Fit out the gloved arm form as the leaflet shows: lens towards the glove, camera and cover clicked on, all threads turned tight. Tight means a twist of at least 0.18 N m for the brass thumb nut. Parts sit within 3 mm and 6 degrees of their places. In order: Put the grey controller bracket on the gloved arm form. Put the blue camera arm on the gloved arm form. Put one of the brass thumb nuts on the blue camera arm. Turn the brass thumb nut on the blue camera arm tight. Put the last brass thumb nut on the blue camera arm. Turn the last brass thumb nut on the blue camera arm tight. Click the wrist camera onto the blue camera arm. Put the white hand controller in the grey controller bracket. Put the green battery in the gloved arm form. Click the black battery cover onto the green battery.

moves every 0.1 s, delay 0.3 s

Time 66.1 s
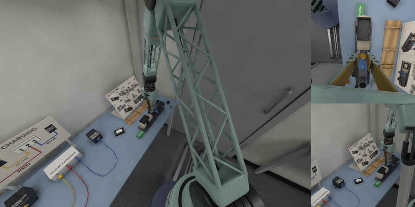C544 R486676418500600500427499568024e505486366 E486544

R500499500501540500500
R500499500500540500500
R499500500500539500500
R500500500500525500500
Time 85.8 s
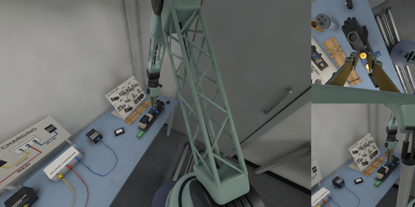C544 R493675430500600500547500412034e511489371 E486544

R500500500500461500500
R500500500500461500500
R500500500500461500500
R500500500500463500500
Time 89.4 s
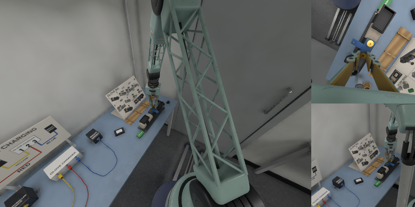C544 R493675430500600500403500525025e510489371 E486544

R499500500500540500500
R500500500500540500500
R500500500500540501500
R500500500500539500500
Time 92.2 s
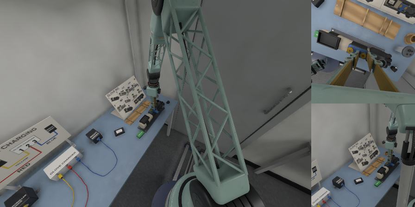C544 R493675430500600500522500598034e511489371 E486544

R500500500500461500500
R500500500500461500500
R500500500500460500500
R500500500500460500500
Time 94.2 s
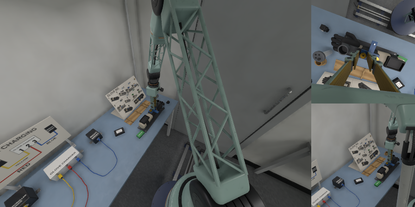C544 R493675430500600500473500404034e510489371 E486544

R500500500500460500500
R500500500500460500500
R500500500500461500500
R500500500500461500500
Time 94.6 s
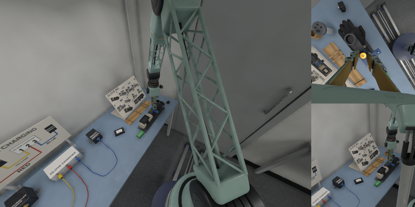C544 R493675430500600500533500406034e511489371 E486544

R500500500500460500500
R500500500500460500500
R500500500500461500500
R500500500500461500500
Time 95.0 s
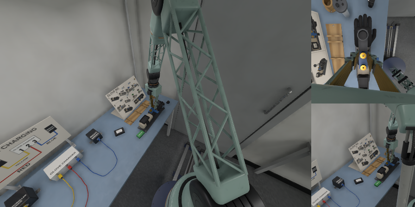C544 R493675430500600500581500442034e510489371 E486544

R500500500500463500500
R500500500500477500500
hold
hold
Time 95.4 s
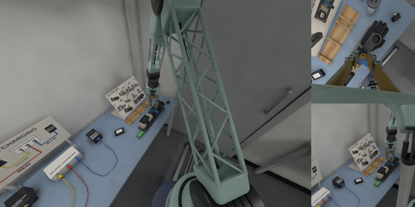C544 R493675430500600500600500499034e510489371 E486544

hold
R500500500500505500481
R500500500500512500500
R500500500500524500500
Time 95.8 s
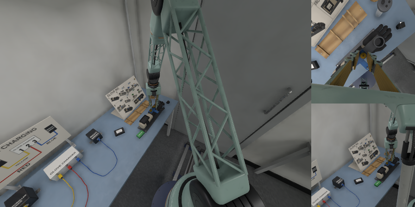C544 R493675430500600500599500512034e510489371 E486544

R500500500500535500500
R500500500500540500500
R500500500500540500500
R500500500500540500500
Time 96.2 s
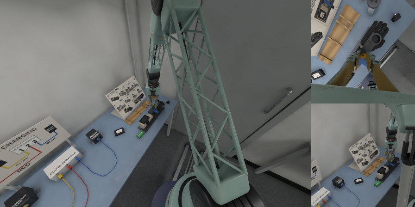C544 R493675430500600500599500485025e510489371 E486544

R500500500500540500500
R500500500500540500500
R500500500500539500500
R500500500500539500500
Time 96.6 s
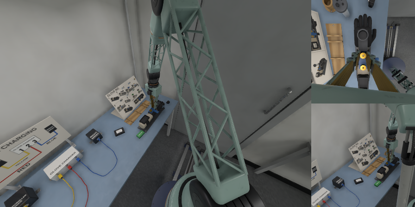C544 R493675430500600500572500430025e510489371 E486544

R500500500501539500500
R500500500501540500500
R500500500500540500500
R500500500500540500500
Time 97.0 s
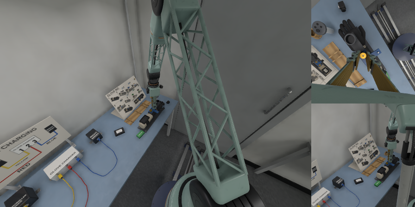C544 R493675430500600500519500402025e511489372 E486544

R500500500500539500500
R500500500500539500500
R500500500500540500500
R500500500500540500500
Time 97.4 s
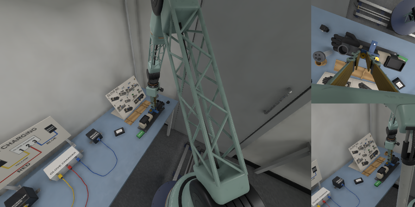C544 R493675430500600500458500409025e510489371 E486544

R500500500500540500500
R500500500500540500500
R500500500500539500500
R500500500500539500500
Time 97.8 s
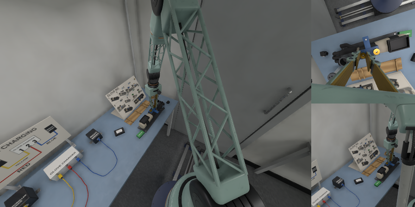C544 R493675430500600500413500450025e510489372 E486544

R500500500500540500500
R500500500500540500500
R500500500500540500500
R500500500501539500500
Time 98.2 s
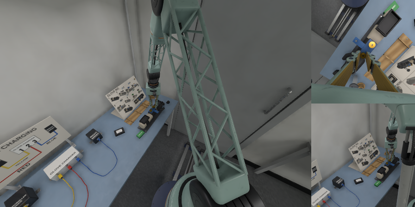C544 R493675430500600500400500509025e510489372 E486544

R500500500501539500500
R499500500500540500500
R499500500499540501500
R500500500500540501500
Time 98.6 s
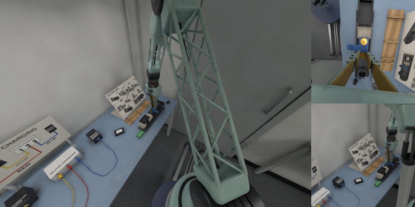C544 R493675430501600501424500565025e510489372 E486544

R500500500501540500500
R500500500500539500500
R499499500500539500500
R500499500500540500500
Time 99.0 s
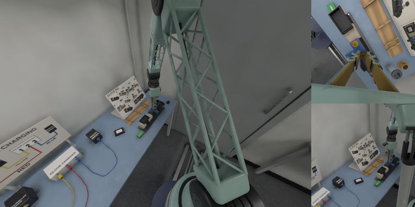C544 R493675430500600500476500597024e511489372 E486544

R499499500500540500500
R500500500500540501500
R500499500500539501500
R500499500500539500500
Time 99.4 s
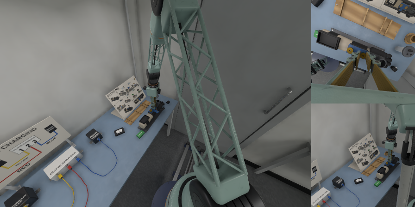C544 R494675430501600500537500593024e510489372 E486544

R499499500500537499500
R499499500500523500500
hold
hold
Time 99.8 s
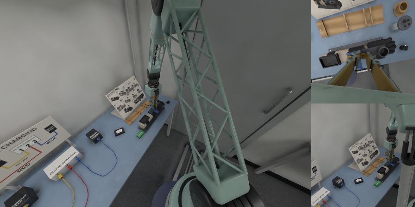C544 R493675430500600500583500555024e511489372 E486544

R500500500500495500510
R500500500500488500509
R500500500500476500500
R500500500500465500500
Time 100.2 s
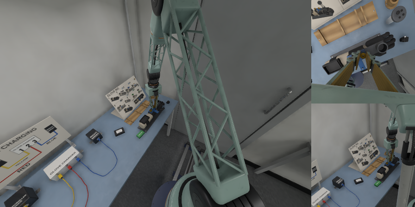C544 R493675430500600500589500545024e511489372 E486544

R500500500500460500500
R500500500500460500500
R500500500500460500500
R500500500500460500500
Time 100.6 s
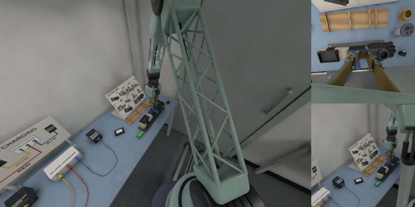C544 R493675430500600500564500577033e510489372 E486544

R500500500500461500500
R500500500500461500500
R500500500500460500500
R500500500500460500500
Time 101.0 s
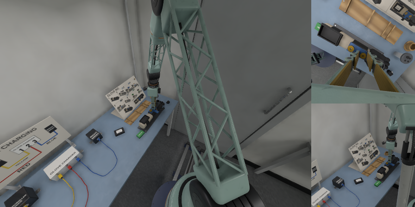C544 R493675430500600500507500600033e510489372 E486544

R500500500500460500500
R500500500500461500500
R500500500500461500500
R500500500500460500500
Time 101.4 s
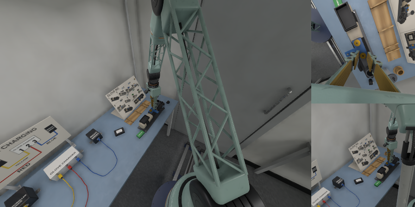C544 R493675430500600500448500585033e511489371 E486544

R500500500500460499500
R500500500500461499500
R500500500500461500500
R501500500500461500500
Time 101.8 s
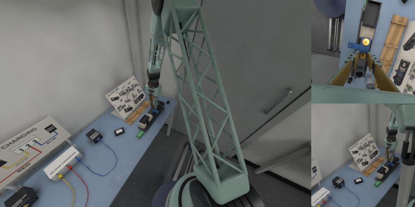C544 R493675430500600500408500539033e511489372 E486544

R500500500500460500500
R499500500500460500500
R500500500500460500500
R500500500500461500500
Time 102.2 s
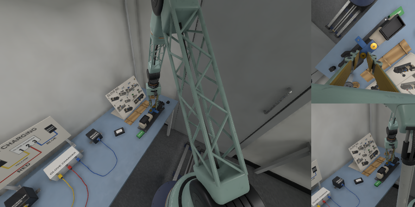C544 R493675430500600500402500479033e511489371 E486544

R500500500500461500500
R500500500500460500500
R500500500500460500500
R500500500500461500500
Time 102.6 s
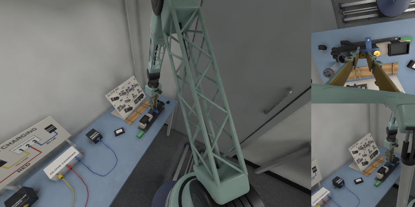C544 R493675430500600500432500426033e511489372 E486544

R500500500500461500500
R501500500500460499500
R501500500500460499500
R500500500500461500500
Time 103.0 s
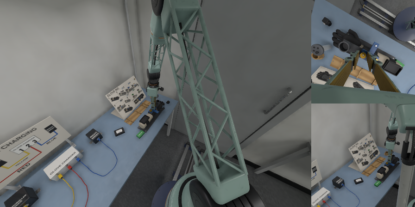C544 R493675430500600500487500401033e511489372 E486544

R500500500500461500500
R500500500500460500500
R499500500500460500500
R500500500500461500500
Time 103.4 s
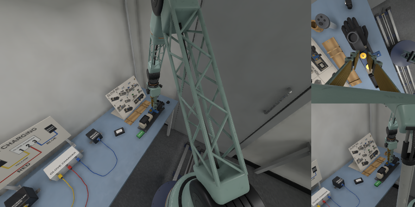C544 R493675430500600500547500412033e510489372 E486544

R500500500500461500500
R500500500500460500500
R500500500500460500500
R500500500500464500500
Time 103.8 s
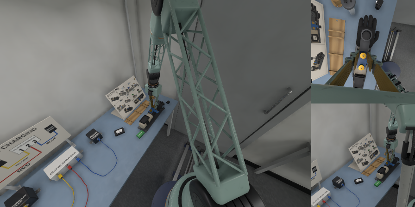C544 R493675430500600500589500455033e510489372 E486544

R500500500500478500500
hold
hold
hold
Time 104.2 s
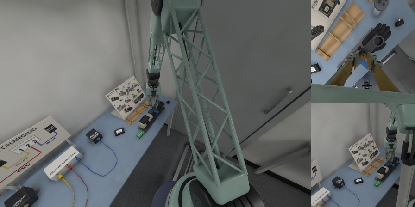C544 R493675430500600500599500510033e510489371 E486544

R500500500500505500482
R500500500500512500500
R500500500500524500500
R500500500500535500500
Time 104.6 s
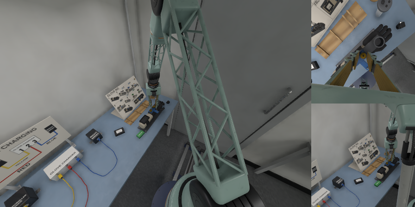C544 R493675430500600500599500511033e510489371 E486544

R500500500500539500500
R500500500500540500500
R500500500500540500500
R499500500500540500500
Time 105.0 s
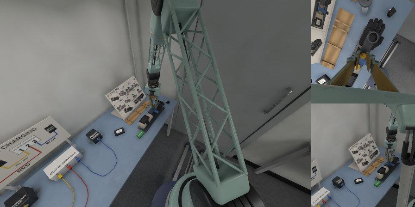C544 R493675430500600500595500470024e510489372 E486544

R499500500500540500500
R499500500500539500500
R499500500500539500500
R499500500500540500500
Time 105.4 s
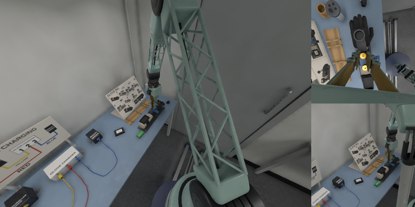C544 R493675430500600500560500420023e510490372 E486544

R499500500500540500500
R499500500500540500500
R499500500500539500500
R499500500500539500500
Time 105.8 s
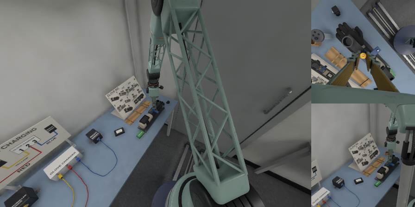C544 R493675430500600500503500400023e510490372 E486544

R499500500500540500500
R499500500500540500500
R499500500500540500500
R499500500501540500500
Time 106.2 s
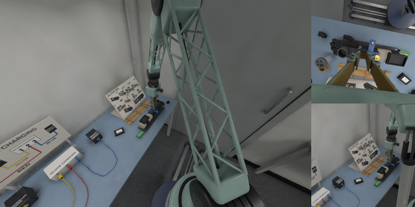C544 R493675430500600500445500417023e510490372 E486544

R499500500501539500500
R499500500500539500500
R499500500500540500500
R500500500500540500500
